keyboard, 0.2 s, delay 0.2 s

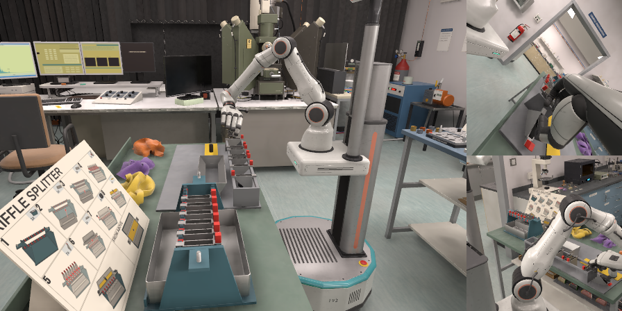R -1 451 1461, -13 86 -49, 29 -43 -85, 12, tips 24 43 154, 25 91 156, 9 62 106, -14 57 94, -30 56 85. Base. Camera 509, 0 35 94, 100 -1 0

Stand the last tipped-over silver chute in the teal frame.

> x8 thumb 0 1 0 index 1 -2 0
